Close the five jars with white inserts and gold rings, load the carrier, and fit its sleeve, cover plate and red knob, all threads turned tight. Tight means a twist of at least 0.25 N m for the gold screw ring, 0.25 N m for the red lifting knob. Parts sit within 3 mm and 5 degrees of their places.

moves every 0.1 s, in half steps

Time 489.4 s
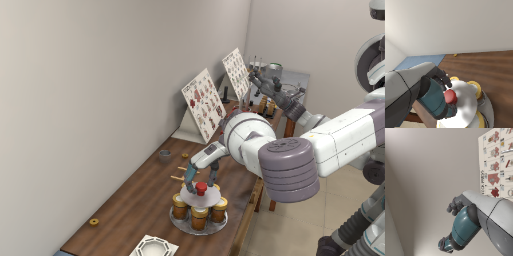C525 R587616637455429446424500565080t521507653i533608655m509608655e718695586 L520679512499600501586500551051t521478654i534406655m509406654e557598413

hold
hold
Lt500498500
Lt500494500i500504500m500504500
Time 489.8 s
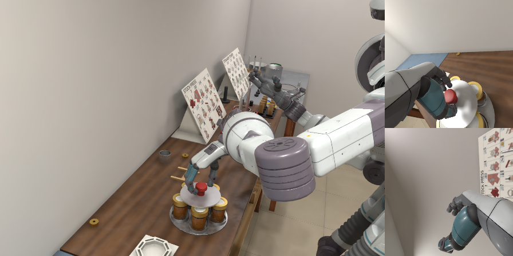C525 R587616637454429446424500565080t521507653i533608655m509608655e718695586 L520679512500600500584500554051t521478654i534406655m509406654e556599415

L500500500500502500500t500491500i500507500m500507500
L500500500t500489500i500510500m500510500
Lt500495500i500505500m500505500
L500502500t500501500i500505500m500505500
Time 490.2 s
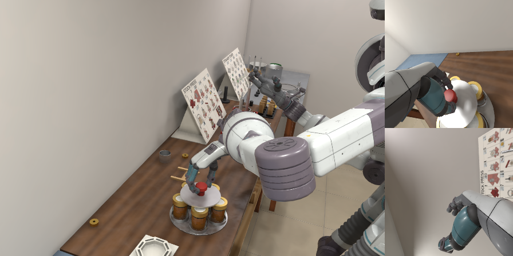C525 R587616637454429446424500565080t521507653i533608655m509608655e718695586 L520679512500600500585500553035t521470654i534414655m509414655e556599415

L500502500500506500500t500496499i500501500m500501500
L500502500500532500500t501490498i499504499m500503499
L502502499502558499500t501484496i499505498m500505498
L501502497502576499500i499506498e546470431
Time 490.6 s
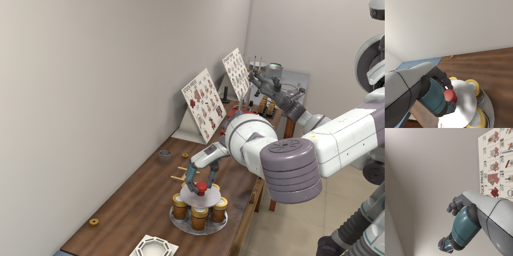C525 R587616637454429446424500565080t521507653i533608655m509608655e718695586 L520679512500600500591500540034t522469653i534415655m509415655e560597410

L501502497502586499500t501485497i499507499m500507498
L501500497502590499500i499507499
L501500497502590499500t500486497e561470432
L501502497503586501500
